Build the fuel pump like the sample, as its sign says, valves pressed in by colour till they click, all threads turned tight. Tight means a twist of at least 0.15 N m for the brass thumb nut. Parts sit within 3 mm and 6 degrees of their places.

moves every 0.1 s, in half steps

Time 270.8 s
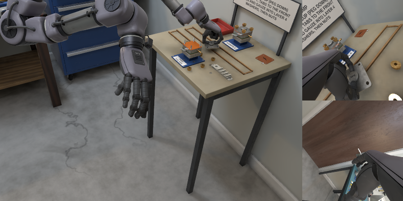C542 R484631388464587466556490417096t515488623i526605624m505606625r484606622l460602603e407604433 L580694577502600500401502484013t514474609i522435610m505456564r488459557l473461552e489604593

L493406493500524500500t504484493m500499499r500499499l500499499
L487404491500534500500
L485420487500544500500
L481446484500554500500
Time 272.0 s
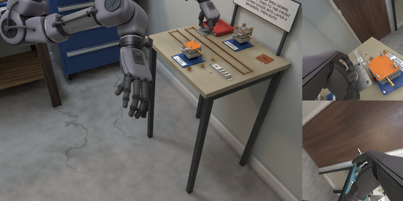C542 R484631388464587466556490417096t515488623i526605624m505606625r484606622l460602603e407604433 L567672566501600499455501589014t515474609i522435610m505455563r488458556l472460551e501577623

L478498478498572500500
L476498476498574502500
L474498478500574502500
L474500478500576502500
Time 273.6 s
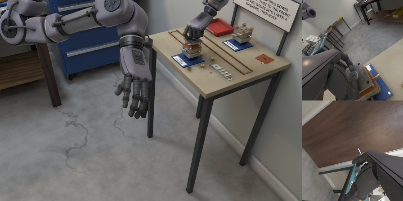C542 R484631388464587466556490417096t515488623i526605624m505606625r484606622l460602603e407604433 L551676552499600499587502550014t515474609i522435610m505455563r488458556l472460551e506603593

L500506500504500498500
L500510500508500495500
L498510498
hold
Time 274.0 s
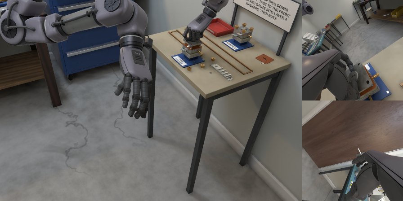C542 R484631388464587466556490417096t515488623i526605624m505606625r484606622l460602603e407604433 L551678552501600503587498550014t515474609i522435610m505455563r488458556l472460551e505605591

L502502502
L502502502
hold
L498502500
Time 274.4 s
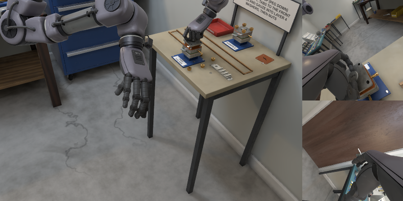C542 R484631388464587466556490417096t515488623i526605624m505606625r484606622l460602603e407604433 L551678552501600503587498550014t515474609i522435610m505455563r488458556l472460551e505605591

hold
hold
L500500498
L500502498
hold
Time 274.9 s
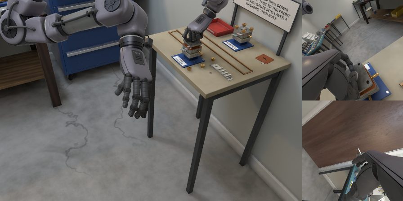C542 R484631388464587466556490417096t515488623i526605624m505606625r484606622l460602603e407604433 L551679552501600503587498550014t516474609i522435610m505455563r488458556l472460551e505605590

L502502500
hold
hold
hold
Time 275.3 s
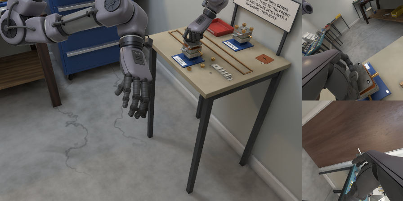C542 R484631388464587466556490417096t515488623i526605624m505606625r484606622l460602603e407604433 L551679552501600503587498550014t516474609i522435610m505455563r488458556l472460551e505605590

L500508500
L500516502
L498518500
L498512500
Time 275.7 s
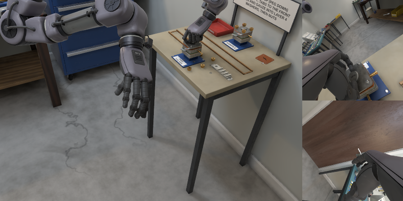C542 R484631388464587466556490417096t515488623i526605624m505606625r484606622l460602603e407604433 L551682552501600503587498550014t515474609i522435610m505455563r488458556l472460551e505606588

L500506500
hold
L500502500
hold
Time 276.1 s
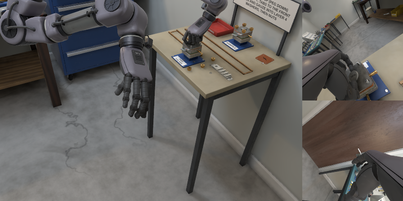C542 R484631388464587466556490417096t515488623i526605624m505606625r484606622l460602603e407604433 L551683552501600503587498550013t516473608i523435610m505455563r488458556l472460551e505606588

Lt502488496i499513494
Lt501496499i500505498
Lt500501500i500499500
hold
Lt500501500i500499500
Lt500502500i500499500
Lt500504500i500497500
Lt500504500i500496500
Lm500500502r500501502l500501501
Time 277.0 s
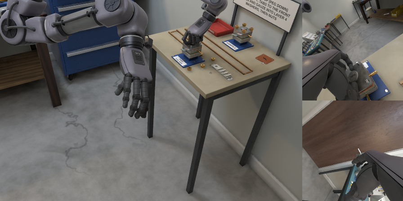C542 R484631388464587466556490417096t515488623i526605624m505606625r484606622l460602603e407604433 L551683552501600503587498550018t515477608i523432610m505455563r488458556l472460551e505606588

Lt500500501m500501505r500501505l500501504
Lt500499500m500500506r500502506
Lm500500506r500502506l500501505
Lt500499500m500500506r500501505l500501504
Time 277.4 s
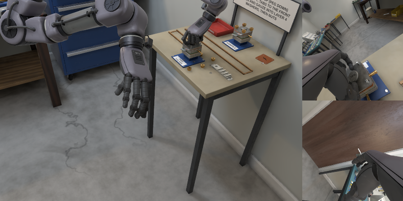C542 R484631388464587466556490417096t515488623i526605624m505606625r484606622l460602603e407604433 L551683552501600503587498550020t515478608i523429610m505456569r489460562l473461555e505606588

L500494500i500501499m500501505r500500504l500501504
L500486500
L500474500
L500466500
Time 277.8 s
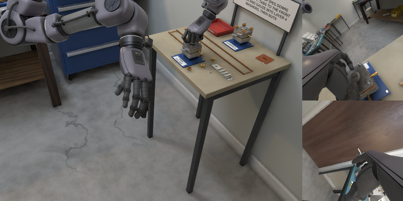C542 R484631388464587466556490417096t515488623i526605624m505606625r484606622l460602603e407604433 L551680552501600503587498550019t516477608i523430609m505457574r489460566l473462559e505605590

L500468500
L500478500
L500488500
L500496500
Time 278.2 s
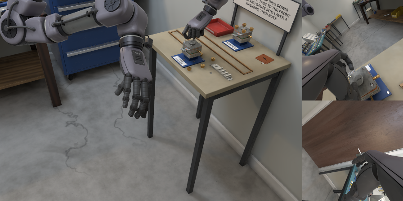C542 R484631388464587466556490417096t515488623i526605624m505606625r484606622l460602603e407604433 L551675552501600503587498550019t516477608i523430609m505457574r489460566l473462559e505604593

hold
hold
Lt504498501i500496502m500500501
Lt525485503i502479508m500501515r500501507l500500501
Lt544465496i504452504m500472546r500492533l501501514
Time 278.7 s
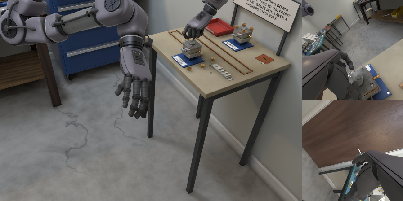C542 R484631388464587466556490417096t515488623i526605624m505606625r484606622l460602603e407604433 L551675552501600503587498550019t522474610i523424613m505457577r489460567l473462559e505604593

Lt545447482i506442493m500419545r497451553l496478540
Lt523438467i505454485m500397516r492406533l487435538
Lt498450469i503472483m500420487r491404499l483418512
Lt489471481m500465481r494439477l487439490
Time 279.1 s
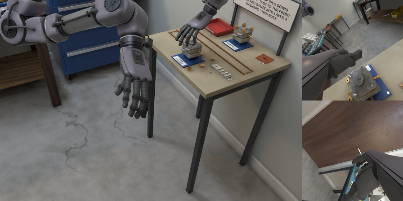C542 R484631388464587466556490417096t515488623i526605624m505606625r484606622l460602603e407604433 L551675552501600503587498550033t568409583i529363603m505361615r482377615l462407604e505604593

Lt492491494i500498499m500493494
Lt497506505i497523518m500521513r500503502l499496497
Lt493521512i494555529m500569515r504543521l504517510
Lt483535511i492577523m500597482r508588506l513560509
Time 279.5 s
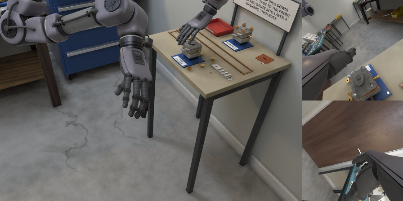C542 R484631388464587466556490417096t515488623i526605624m505606625r484606622l460602603e407604433 L551675552501600503587498550012t558406582i527381617m505378623r481368609l458386593e505604593

Lt470544502i493571507m500578455r508591467l515575482
Lt471537495m500537453r504560450l512559462
Lt479524495i498520496
Lt490510495m500501492r500503488
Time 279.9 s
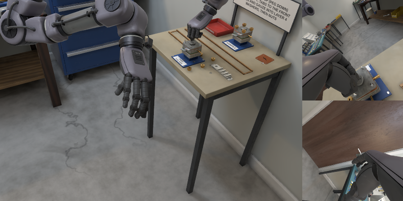C542 R484631388464587466556490417096t515488623i526605624m505606625r484606622l460602603e407604433 L551675552501600503587498550000t529449585i521449625m505456579r489459576l473461572e505604593

Lt497503498r500500494l500501494
L500494500t499501499l500500495
L500482500t499501499l500499496
L500472502r500500498
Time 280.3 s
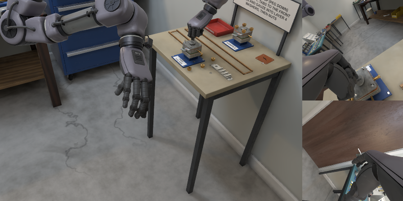C542 R484631388464587466556490417096t515488623i526605624m505606625r484606622l460602603e407604433 L551674552501600503587498550000t522455582i520452625m505457574r489460567l473463561e505603594

L500470502r500500499
L500478500t499500499
hold
hold
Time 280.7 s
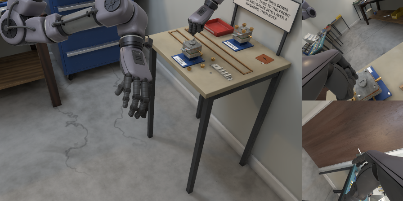C542 R484631388464587466556490417096t515488623i526605624m505606625r484606622l460602603e407604433 L551669552501600503587498550000t521456580i520452625m505457574r489460566l473462560e506601597

L500500500
hold
B498501495
B494503482
B488506464
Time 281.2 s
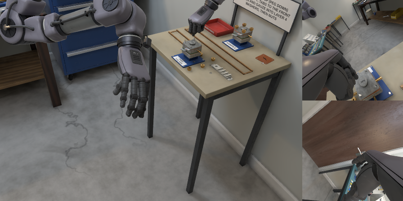C542 R482631388463587466554490416096t515488623i526605624m505606625r484606622l460602603e405604435 L552669551501600503588498548000t521455580i520452625m505457574r489460566l473462560e507601597

B483509448
B480511441
B479511439
B482510446
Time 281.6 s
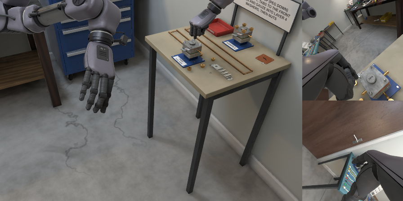C542 R457631394459587473540490409096t515488623i526605624m505606625r484606622l460602603e389603453 L553669544501600503594498533000t521455580i520452625m505457574r489460566l473462560e517601596

B487507461
B493504479
hold
hold
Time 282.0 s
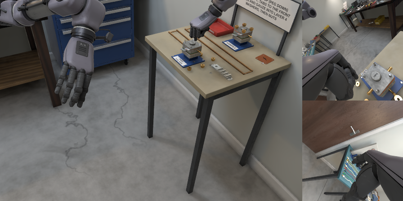C542 R446631399457587476533490406096t515488623i526605624m505606625r484606622l460602603e382603462 L553669540501600502597498526000t521455580i520452625m505457574r489460566l473462560e521601595

hold
hold
hold
L502508498506496501500
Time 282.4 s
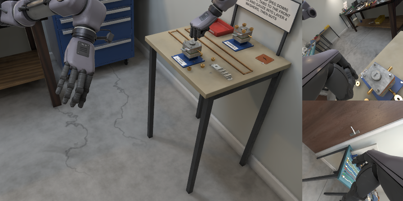C542 R446631398456587476533490406096t515488623i526605624m505606625r484606622l460602603e383604462 L553669540501600502596498526000t521455580i520452625m505457574r489460566l473462560e521601595

L501518494512490505500
L501534486523480508500
L503548484531472513500
L504560480538464519500
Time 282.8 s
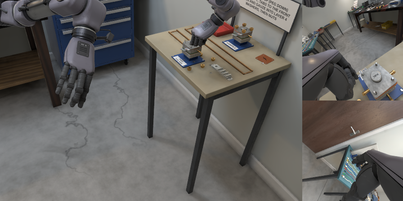C542 R446631398456587476533490406096t515488623i526605624m505606625r484606622l460602603e383604462 L553675539493598517592499539000t521455580i520452625m505457574r489460566l473462560e520606584

L506564479542460523500
L506554481538466521500
L505544486528474518500
L501536492517484511500
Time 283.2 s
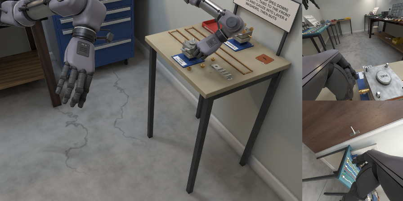C542 R446631398456587476533490406096t515488623i526605624m505606625r484606622l460602603e383604462 L553687536471588537580500560000t521455580i520452625m505457574r489460566l473462560e527609564

L500528498506494503500
L498516500
hold
hold
hold
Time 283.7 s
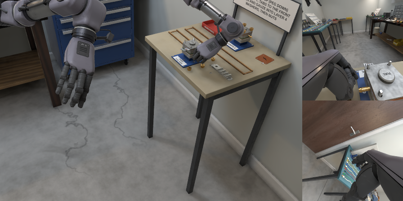C542 R446631398456587476533490406096t515488623i526605624m505606625r484606622l460602603e383604462 L553690535469587539578500562000t521455580i520452625m505457574r489460566l473462560e529609560

L506508503
L513518507
L517524511
L515526513
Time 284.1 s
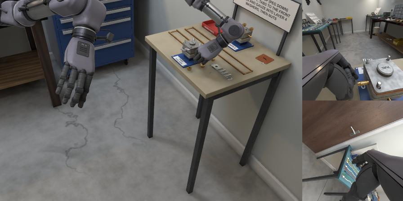C542 R446631398456587476533490406096t515488623i526605624m505606625r484606622l460602603e383604462 L555694537469587539578500562000t521455580i520452625m505457574r489460566l473462560e532608557

L511524513
L505522512
L499516512
L495512510
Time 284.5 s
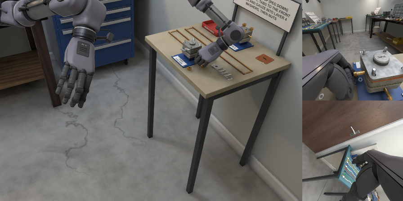C542 R446631398456587476533490406096t515488623i526605624m505606625r484606622l460602603e383604462 L557698539469587539578500562000t521455580i520452625m505457574r489460566l473462560e535607553

L495508508
L497504506
hold
hold
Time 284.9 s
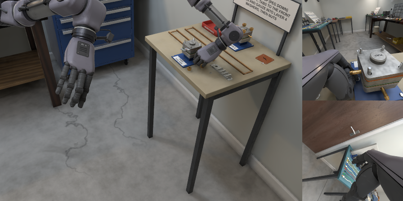C542 R446631398456587476533490406096t515488623i526605624m505606625r484606622l460602603e383604462 L556699541469587539578500562000t521455580i520452625m505457574r489460566l473462560e535607554

hold
L500502500
hold
L500502498
L500504498
